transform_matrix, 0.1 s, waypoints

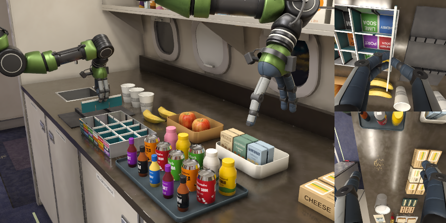R 501 -733 305, 0 0 -100, 100 0 0, 126, tips 0 -75 146, 12 74 147, -12 74 147. L 572 143 129, -1 -8 -100, 15 98 -8, 0, tips 0 7 144, 12 -7 146, -12 -7 146. Base. Camera -192 -1174 579, 62 72 -32, 76 -65 -1
right matrix: 0.001 1.000 -0.002 0.501 1.000 -0.001 0.003 -0.733 0.003 -0.002 -1.000 0.305; gripper: 0.126; thumb: 0.000 -0.075 0.146; index: 0.012 0.074 0.147; middle: -0.012 0.074 0.147
left matrix: -0.988 0.153 -0.009 0.572 0.153 0.985 -0.081 0.143 -0.004 -0.081 -0.997 0.129; gripper: 0.000; thumb: 0.000 0.007 0.144; index: 0.012 -0.007 0.146; middle: -0.012 -0.007 0.146
base: 0.000 0.000 0.000

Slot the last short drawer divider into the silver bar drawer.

right matrix: 0.001 1.000 -0.001 0.501 1.000 -0.001 0.002 -0.734 0.002 -0.001 -1.000 0.305
left matrix: -0.988 0.153 -0.014 0.556 0.153 0.984 -0.087 0.089 0.001 -0.089 -0.996 0.117; thumb: 0.000 -0.018 0.127; index: 0.012 0.017 0.134; middle: -0.012 0.014 0.134
